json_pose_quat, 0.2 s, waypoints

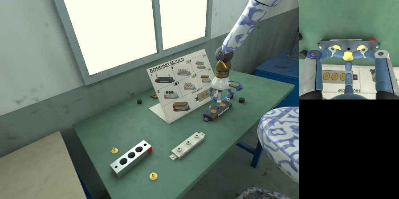R 449 27 883, -1 0 -100, 42 91 -1, 23, tips 0 -22 133, 16 9 132, -17 8 132. Base. Camera 3 649 1375, 76 -39 -52, -51 -85 -12
{"arm": {"position": [0.449, 0.027, 0.883], "rotation": [0.006, -0.215, -0.977, 0.002], "gripper": 0.023, "thumb": [0.000, -0.022, 0.133], "index": [0.016, 0.009, 0.132], "middle": [-0.017, 0.008, 0.132]}, "base": [0.000, 0.000, 0.000]}

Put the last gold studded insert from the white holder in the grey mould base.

{"arm": {"position": [0.450, 0.027, 0.873], "rotation": [0.003, -0.216, -0.976, 0.003], "gripper": 0.009, "thumb": [0.000, -0.014, 0.128], "index": [0.009, 0.002, 0.126], "middle": [-0.009, 0.001, 0.126]}}
